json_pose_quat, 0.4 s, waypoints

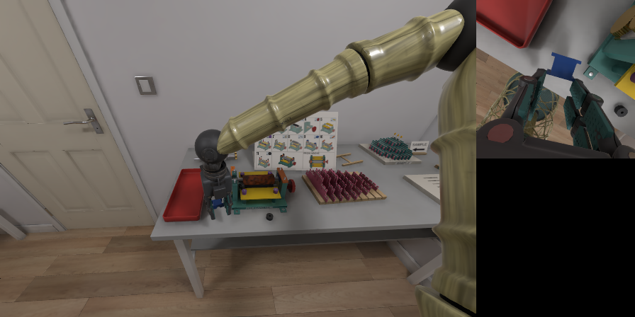R 488 44 86, 0 -1 -100, 29 -96 1, 39. Base. Camera 139 -4 511, 83 -3 -55, -4 -100 0
{"arm": {"position": [0.488, 0.044, 0.086], "rotation": [0.003, 0.989, 0.148, 0.000], "gripper": 0.039}, "base": [0.000, 0.000, 0.000]}

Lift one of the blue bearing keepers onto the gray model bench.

{"arm": {"position": [0.485, 0.047, 0.025], "rotation": [0.001, 1.000, 0.008, -0.001], "gripper": 0.037}}
